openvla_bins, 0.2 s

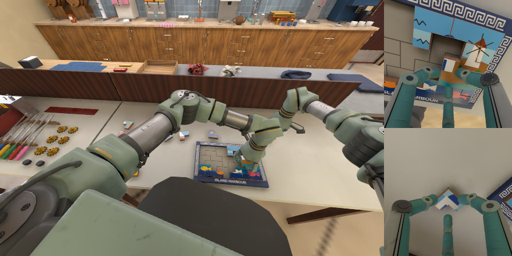R 425 37 693, 0 66 75, -100 6 -5, 42, tips 0 -29 146, 25 15 147, -25 14 146. L 246 162 596, 1 66 75, 77 -49 41, 30, tips 0 23 146, 20 -11 146, -20 -11 146. Base. Head 19 48. Camera 589, 0 -66 -75

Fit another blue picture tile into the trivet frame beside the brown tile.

128 128 128 128 128 128 76 128 128 128 128 128 128 128 128 128 128 128 128 128 128 128 29 128 136 131 137 123 132 120 123 132 128 128 128 128 128
